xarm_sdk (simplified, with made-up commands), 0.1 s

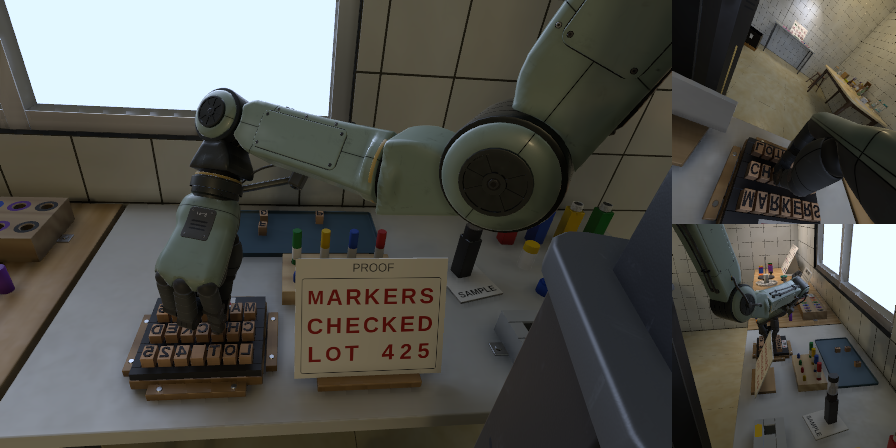R 111 410 59, -1 0 -100, -100 -2 1, 0, tips 18 46 149, 24 59 150, 8 53 86, -14 49 76. Base. Camera -239 199 470, 83 14 -54, 22 -97 8
arm.set_servo_cartesian([110.6, 409.9, 58.9, 179.5, 0.2, -89.0])
arm.set_gripper_position(0)
arm.move_thumb(18.0, 46.2, 149.1)
arm.move_index(24.0, 59.3, 149.6)
arm.move_middle(8.1, 52.6, 85.7)
arm.move_ring(-13.5, 49.0, 76.0)
base.move(0.0, 0.0, 0.0)

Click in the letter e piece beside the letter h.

arm.set_servo_cartesian([112.9, 409.9, 55.4, 180.1, 0.0, -89.2])
arm.move_thumb(20.9, 63.1, 144.3)
arm.move_index(25.8, 45.3, 144.5)
arm.move_middle(8.1, 52.6, 81.6)
arm.move_ring(-13.5, 48.5, 73.8)
base.move(0.1, 0.0, 0.0)
